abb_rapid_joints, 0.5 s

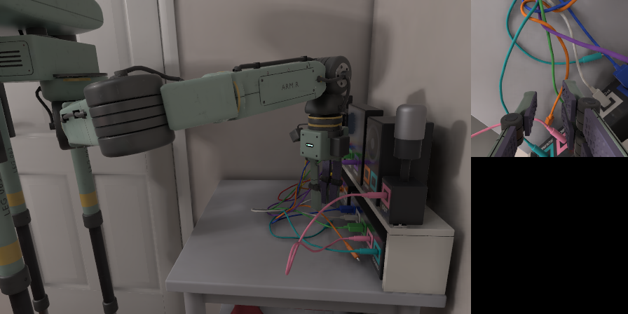R joints 52 96 -84 97 97 -95 93, 751 -26 99, 1 -1 -100, 74 68 0, 27. Torso joints 607. Base. Camera 659 -620 350, -14 96 -26, 99 13 -4
MoveAbsJ [51.6,96.4,-84.1,97.0,96.7,-95.0,93.5], vmax, fine, tool0;
g_MoveTo 26.7;
Set_torso [607.1];
Set_base [0.0,0.0,0.0];

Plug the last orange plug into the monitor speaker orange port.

MoveAbsJ [51.2,95.0,-85.3,96.8,95.5,-94.0,97.3], vmax, fine, tool0;
